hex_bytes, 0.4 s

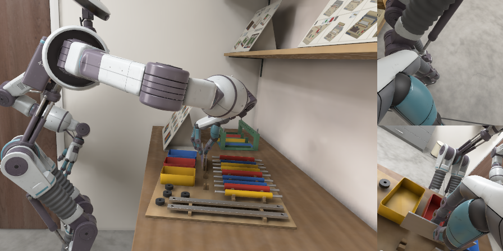R 77 349 1082, -11 99 2, -99 -11 9, 0, tips 21 49 153, 35 64 155, 8 67 154. L -711 661 1561, -62 78 8, -40 -40 83, 119, tips 21 14 152, 30 -130 154, 6 -130 154. Base. Camera 1280, 1 23 97, 100 -6 0

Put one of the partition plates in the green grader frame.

46A8305618087B6AC9FFF800800800800800800800800800800800800800800800000800800800800800800800800800800800800
